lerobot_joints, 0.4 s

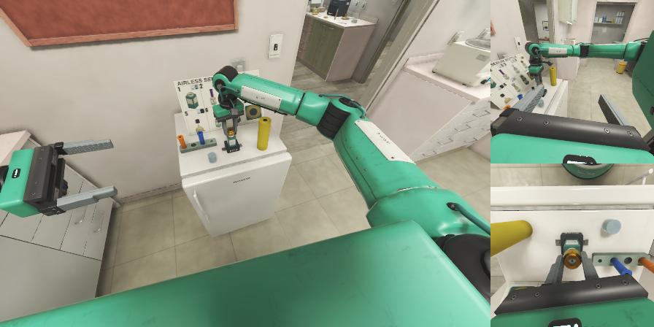R joints 81 19 -78 75 -100 96 -141, 682 -73 870, 0 0 -100, -27 96 0, 34. L joints 0 60 19 140 122 -54 140, 384 209 1069, 26 -95 -19, -96 -24 -12, 110. Torso joints 537. Base. Camera 129 -15 1323, 62 -14 -77, -22 -98 0
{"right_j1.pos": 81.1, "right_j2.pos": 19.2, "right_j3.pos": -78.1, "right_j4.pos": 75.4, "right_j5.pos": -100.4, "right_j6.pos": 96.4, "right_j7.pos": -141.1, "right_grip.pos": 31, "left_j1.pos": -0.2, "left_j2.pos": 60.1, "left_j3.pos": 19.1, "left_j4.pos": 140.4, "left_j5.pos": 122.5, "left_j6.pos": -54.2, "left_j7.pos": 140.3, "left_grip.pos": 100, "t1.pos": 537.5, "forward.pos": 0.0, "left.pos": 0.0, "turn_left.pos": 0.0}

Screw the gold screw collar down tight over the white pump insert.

{"right_j1.pos": 81.6, "right_j2.pos": 19.3, "right_j3.pos": -77.8, "right_j4.pos": 75.5, "right_j5.pos": -100.0, "right_j6.pos": 96.8, "right_j7.pos": -141.0, "right_grip.pos": 24, "left_j1.pos": -0.2, "left_j2.pos": 60.1, "left_j3.pos": 19.2, "left_j4.pos": 140.4, "left_j5.pos": 122.5, "left_j6.pos": -54.3, "left_j7.pos": 140.3, "left_grip.pos": 100, "t1.pos": 537.5, "forward.pos": -0.1, "left.pos": 0.0, "turn_left.pos": 0.0}
